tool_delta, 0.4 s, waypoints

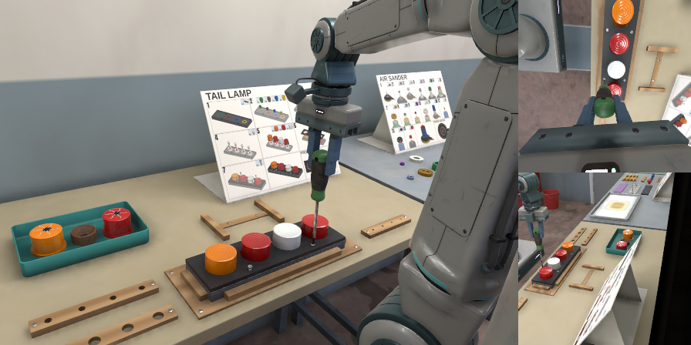R 134 276 692, 1 100 1, -69 0 72, 31. Base. Camera 1351, 2 40 92, 100 -6 0

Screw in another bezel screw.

R500500509500500488490 B500500500
